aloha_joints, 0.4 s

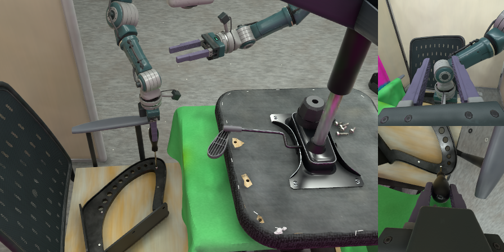R joints 33 4 -52 44 31 -66 108, 331 -101 673, 0 0 -100, -97 -25 0, 32. L joints 51 49 -109 114 -103 -35 -32, 292 -22 971, 45 -89 2, -89 -45 0, 40. Torso joints 586. Camera 1210 28 1623, -70 -1 -72, -3 100 2
[0.889, 0.856, -1.906, 1.995, -1.793, -0.607, -0.554, 0.50, 0.570, 0.068, -0.910, 0.761, 0.532, -1.145, 1.890, 0.40, 0.586]

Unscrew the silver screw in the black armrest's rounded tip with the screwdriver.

[0.889, 0.856, -1.906, 1.994, -1.793, -0.607, -0.553, 0.50, 0.576, 0.055, -0.915, 0.732, 0.534, -1.130, 1.861, 0.00, 0.586]
